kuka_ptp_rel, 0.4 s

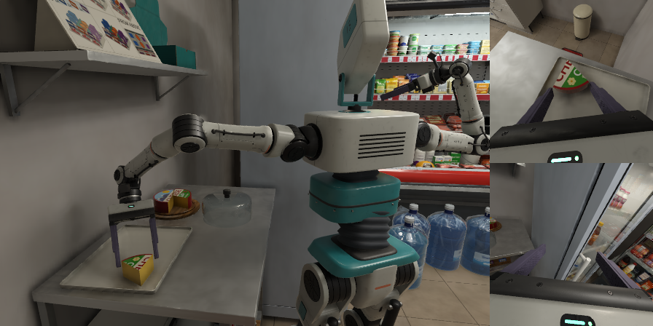R joints -10 76 95 127 -65 96 8, 296 -365 493, 88 32 -36, 40 -89 19, 128. L joints 28 103 -70 70 -80 88 152, 76 709 42, -56 -5 -82, -9 100 0, 93. Torso joints 393. Base. Camera -741 651 525, 92 -31 -25, -32 -95 -1

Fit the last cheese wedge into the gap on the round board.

L: PTP_REL {A1 -0.18, A2 -0.28, A3 -0.59, A4 -0.04, A5 0.22, A6 -1.00, A7 -0.12}
